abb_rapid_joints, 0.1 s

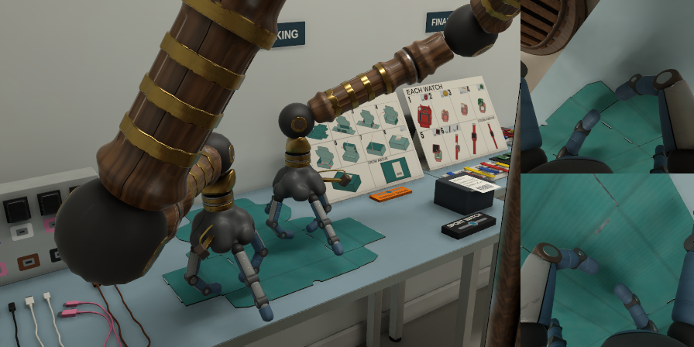R joints 27 59 -111 80 62 -68 -26, 615 -53 38, -3 0 -100, -2 100 0, 39, tips 0 -29 163, 146 0 158, 0 30 162, -146 0 158. L joints 76 35 -114 104 35 -85 -48, 502 194 40, -1 -7 -100, -1 100 -7, 40, tips 0 30 163, 146 0 158, 0 -29 163, -146 0 157. Torso joints 572. Base. Camera -293 558 590, 82 -46 -34, -50 -87 -4
T_ROB_R: MoveAbsJ [26.8,58.7,-111.1,79.9,61.6,-67.6,-26.2], vmax, fine, tool0;
T_ROB_R: g_MoveTo 39.3;
T_ROB_R: Set_thumb [0.0,-29.4,162.8];
T_ROB_R: Set_index [146.1,0.0,157.5];
T_ROB_R: Set_middle [0.0,29.5,162.3];
T_ROB_R: Set_ring [-146.1,0.0,157.5];
T_ROB_L: MoveAbsJ [76.2,34.9,-114.0,103.6,34.6,-85.5,-48.4], vmax, fine, tool0;
T_ROB_L: g_MoveTo 39.6;
T_ROB_L: Set_thumb [0.0,29.8,162.9];
T_ROB_L: Set_index [145.9,0.0,157.6];
T_ROB_L: Set_middle [0.0,-29.4,162.8];
T_ROB_L: Set_ring [-145.9,0.0,157.3];
Set_torso [572.3];
Set_base [0.0,0.0,0.0];

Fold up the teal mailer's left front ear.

T_ROB_R: MoveAbsJ [26.1,57.6,-111.2,78.5,60.5,-66.5,-26.1], vmax, fine, tool0;
T_ROB_R: g_MoveTo 39.6;
T_ROB_R: Set_thumb [0.0,-29.5,162.8];
T_ROB_R: Set_index [145.8,0.0,156.9];
T_ROB_R: Set_middle [0.0,29.8,162.5];
T_ROB_R: Set_ring [-145.9,0.0,156.9];
T_ROB_L: MoveAbsJ [75.9,34.4,-114.6,102.2,33.8,-83.9,-48.3], vmax, fine, tool0;
T_ROB_L: g_MoveTo 39.7;
T_ROB_L: Set_thumb [0.0,29.7,163.2];
T_ROB_L: Set_index [146.4,0.0,157.2];
T_ROB_L: Set_middle [0.0,-29.6,163.0];
T_ROB_L: Set_ring [-146.0,0.0,157.3];
